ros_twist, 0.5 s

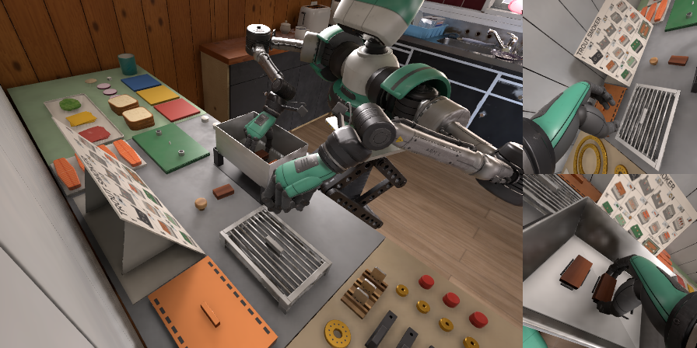R 414 34 87, -1 1 -100, 91 41 -1, 56, tips 15 10 124, 24 81 125, 7 81 125, -10 42 56, -22 42 51. L 475 399 234, -1 1 -100, -96 26 1, 30, tips 15 -24 124, 24 -69 125, 6 -69 125, -10 -40 66, -21 -39 59. Base. Camera 670 735 638, -27 -71 -65, -95 30 7

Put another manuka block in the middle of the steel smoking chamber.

right_twist: {linear: {x: 0.000, y: 0.000, z: 0.000}, angular: {x: 0.00, y: 0.00, z: 0.00}}
right_gripper: {position: 0.076}
right_thumb: {thumb_x: 0.000, thumb_y: -0.022, thumb_z: 0.000}
right_index: {index_x: 0.000, index_y: 0.021, index_z: -0.002}
right_middle: {middle_x: 0.000, middle_y: 0.030, middle_z: 0.001}
right_ring: {ring_x: 0.001, ring_y: -0.001, ring_z: 0.007}
right_little: {little_x: 0.001, little_y: -0.004, little_z: 0.004}
left_twist: {linear: {x: 0.000, y: 0.000, z: 0.000}, angular: {x: 0.00, y: 0.00, z: 0.00}}
left_gripper: {position: 0.030}
left_thumb: {thumb_x: 0.000, thumb_y: 0.000, thumb_z: 0.000}
left_index: {index_x: 0.000, index_y: 0.000, index_z: 0.000}
left_middle: {middle_x: 0.000, middle_y: 0.000, middle_z: 0.000}
left_ring: {ring_x: 0.000, ring_y: 0.000, ring_z: 0.000}
left_little: {little_x: 0.000, little_y: 0.000, little_z: 0.000}
cmd_vel: {linear: {x: 0.000, y: 0.000}, angular: {z: 0.000}}
